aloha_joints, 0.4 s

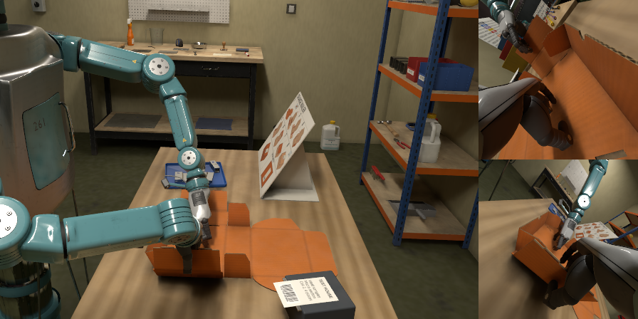R joints 45 39 -48 79 94 -62 -73, 496 -174 76, 12 16 -98, 6 98 17, 26, tips 17 19 107, 16 76 108, 6 43 74. L joints 88 10 -138 73 -22 2 103, 504 23 -1, 18 1 -98, -24 97 -4, 27, tips 16 -18 106, 16 -76 107, 6 -43 74. Torso joints 358. Base. Camera 596 -995 657, 0 93 -38, 100 2 4
[1.529, 0.182, -2.407, 1.268, -0.378, 0.030, 1.804, 0.28, 0.016, -0.018, 0.106, 0.016, -0.076, 0.107, 0.006, -0.043, 0.074, 0.786, 0.682, -0.840, 1.386, 1.649, -1.082, -1.270, 0.27, 0.017, 0.019, 0.107, 0.016, 0.076, 0.108, 0.006, 0.043, 0.074, 0.358, 0.000, 0.000, 0.000]

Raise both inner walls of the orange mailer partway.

[1.472, 0.203, -2.355, 1.227, -0.407, 0.054, 1.769, 0.30, 0.014, -0.016, 0.109, 0.016, -0.076, 0.108, 0.006, -0.044, 0.074, 0.808, 0.748, -0.775, 1.430, 1.732, -1.157, -1.273, 0.26, 0.016, 0.019, 0.107, 0.016, 0.076, 0.108, 0.006, 0.044, 0.074, 0.357, 0.000, 0.000, 0.000]
